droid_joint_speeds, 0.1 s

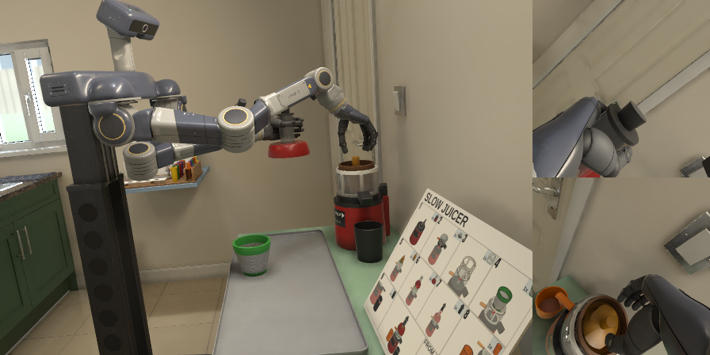R joints -5 85 -53 38 47 -72 16, 699 37 306, 0 0 -100, 93 36 0, 52, tips 15 13 124, 21 80 125, 4 80 125, -12 81 122, -28 83 109. L joints -90 66 98 119 -16 -5 39, 536 177 387, 99 -17 0, -17 -98 -4, 5, tips 14 -28 121, 21 -51 124, 4 -45 121, -12 -50 122, -29 -54 108. Torso joints 593. Base. Camera 558 -1257 502, -11 97 -20, 99 9 -10

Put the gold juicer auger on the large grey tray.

[0.05, -0.21, -0.04, 0.15, -0.09, 0.10, 0.08, 0.71, 0.000, 0.016, 0.001, 0.000, -0.027, 0.001, 0.000, -0.027, 0.000, 0.000, -0.027, 0.001, 0.000, -0.030, 0.001, 0.00, 0.00, 0.00, 0.00, 0.00, 0.00, 0.00, 1.00, 0.000, 0.000, 0.000, 0.000, 0.000, 0.000, 0.000, 0.000, 0.000, 0.000, 0.000, 0.000, 0.000, 0.000, 0.000, 0.000, 0.000, 0.000, 0.00]
